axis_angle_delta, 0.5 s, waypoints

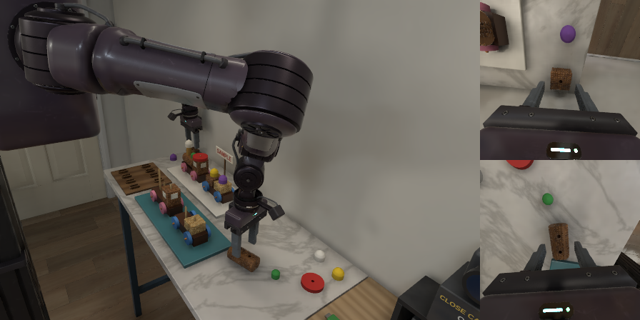R 398 -251 60, 0 0 -100, -96 -29 0, 56. L 588 410 60, 7 0 -100, -4 100 0, 59. Base. Camera 10 -756 604, 53 73 -43, 82 -57 4

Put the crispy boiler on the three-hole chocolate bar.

right position: 0.1 0.2 -3.4; rotation: 0.23 -0.94 -0.26 0.1; gripper: 4.9
left position: 0.1 0.0 0.0
base: 0.0 0.0 0.0
